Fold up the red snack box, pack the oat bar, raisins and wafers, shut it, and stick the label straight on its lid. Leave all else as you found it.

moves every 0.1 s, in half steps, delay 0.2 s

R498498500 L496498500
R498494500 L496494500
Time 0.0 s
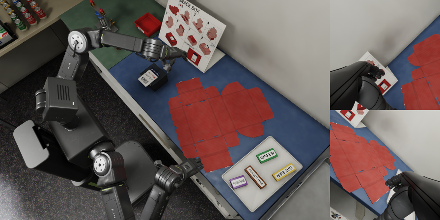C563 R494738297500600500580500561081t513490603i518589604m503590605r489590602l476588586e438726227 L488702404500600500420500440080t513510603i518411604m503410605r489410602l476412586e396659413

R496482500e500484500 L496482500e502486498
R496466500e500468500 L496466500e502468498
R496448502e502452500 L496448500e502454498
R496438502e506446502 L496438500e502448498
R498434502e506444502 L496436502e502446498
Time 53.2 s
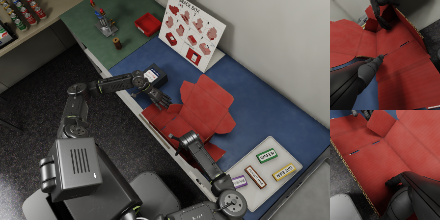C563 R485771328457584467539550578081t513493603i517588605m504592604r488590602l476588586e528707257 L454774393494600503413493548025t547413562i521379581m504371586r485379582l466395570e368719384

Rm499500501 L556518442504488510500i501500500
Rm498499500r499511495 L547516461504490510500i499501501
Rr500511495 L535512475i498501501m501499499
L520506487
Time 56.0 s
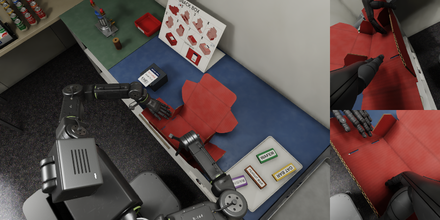C563 R486771328457584467539550577081t514493603i517588605m503589605r490591602l476588586e528707257 L449776382493600503409492541025t547413562i523380581m504372585r485378581l466395570e363718383

Rm501502499 L390512511494520488500
L391514471496516492500
Rm501502499 L394516443498512498500
Rm500501500 L408516425498510500500
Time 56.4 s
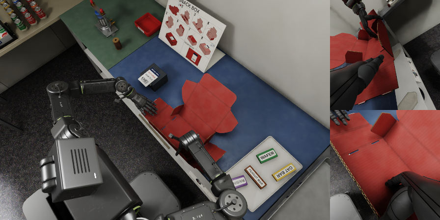C563 R486771328457584467539550577081t513493603i517588605m504590605r490590603l476588586e528707257 L431777389502600498415502552025t547413562i522380581m504372585r485378582l466395570e350707381

Rm499499500 L443516408498508500500
Rr499511495 L483516395498508500500
Rt500501500 L523514387498508500500
L547510407500508500500
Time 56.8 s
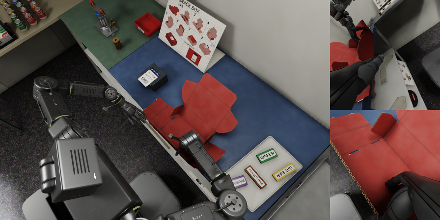C563 R486771328457584467539550577081t513493603i517588605m503591605r490590603l476588586e528707257 L417780376503600498418503557025t547413562i522380581m504372585r485378582l466395570e342693379

L553502464502508502500
Rm500500501 L555492526504510504500
L564486572506516508500
Rr500511497 L576482586508524508500e562580516
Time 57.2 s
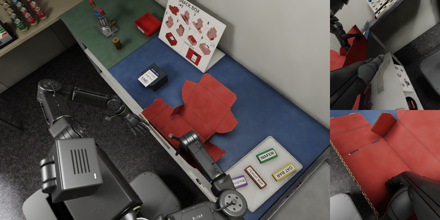C563 R486771328457584467539550577081t513494603i517588605m503590605r489590601l476588586e528707257 L424781364502600498420502561025t547413562i522380581m504372585r485378582l466395570e343699379

Rm501499501 L590480581510532510500l499501501
L598480559512538510500
L601482533514540510500r500502502
L596486507516542510500l500501501e619546521
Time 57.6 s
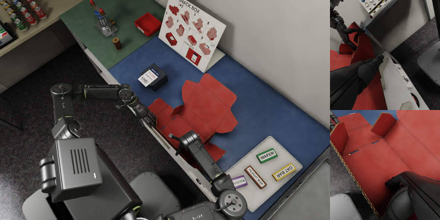C563 R486771328457584467539550577081t513494603i517588605m503589605r489590602l476588586e528707257 L436779377497600502430496571025t547413562i522380581m504372585r486378582l467396570e352712381

L587488482516542510500m499499499r498499498e611518523
Rm500501500 L573488464518540511500m498499499r499498498e599498523
L559488452518538509500e583488520
L543488449516532506500e568484516
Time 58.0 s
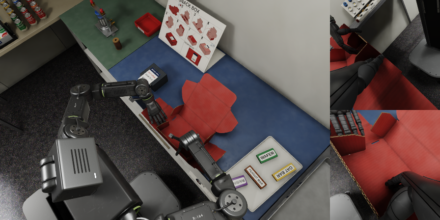C563 R486771328457584467539550577081t513493603i517588605m504589606r490590602l476588586e528707257 L451777379492599512450486585024t547413562i522380581m505373586r485379583l466397572e371721384

Rm499501500 L529492457512524504500m500499500r500499499e550486511
Rr499512496 L519494471506516502500r500499498e534490507
Li501498498
Rm499501500
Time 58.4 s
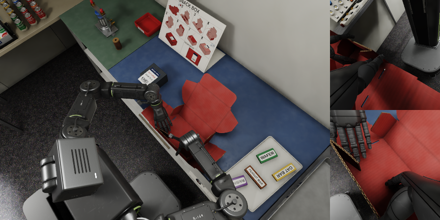C563 R486771328457584467539550577081t513493603i517588605m504589606r490590602l476588586e528707257 L458775371491597522466477591025t547413563i522381583m503371585r485378581l466397572e383719387

L502500494t499499499i501498498r500499499
Lt499498498i501498498r500499499
Rm500502499 Lr500499498
Lt497497498i502498497r500498498
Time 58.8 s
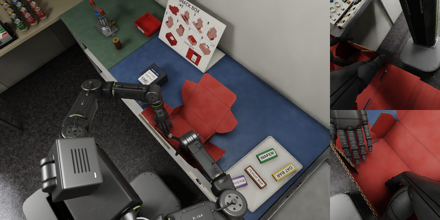C563 R486771328457584467539550577081t513493603i517588605m503589606r489590602l476588586e528707257 L459775371492597522469477592027t550415564i522380582m503371586r485379583l466397572e385718388

Lt496497498
L496498502500496500500i502498497r500499498
Rr500512495 L488498512496492500500t496497498i501500499r500499498e484488504
L473496529492482498500t496497498e462474507
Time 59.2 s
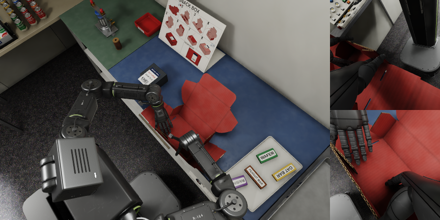C563 R486771328457584467539550577081t513493603i517588605m503590605r489590602l476588586e528707257 L459775370492597522469477592027t550414563i522379580m503371586r485378582l466397572e385718388

L455494549486472494500r500498498e436466506
Rm499500501 L434496560484464492500t499499500i502499499
L420500564484458492500t500501501
L412504558484456492500i500501502r500499498
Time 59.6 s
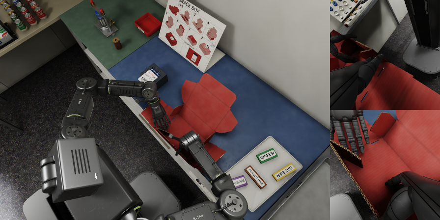C563 R486771328457584467539550577081t513493603i517588605m504590605r490590602l476588586e528707257 L454774375492598516459482589024t547412561i523379580m503371586r485379583l466397572e380715388

Rm499500501 L408506551486454492500
L405508541488452492500i499501502
Rm500499501 L405508533490452492500t498499501r500499499
Rr500512496 L405510519490452496500t499500500i499500500r500498498
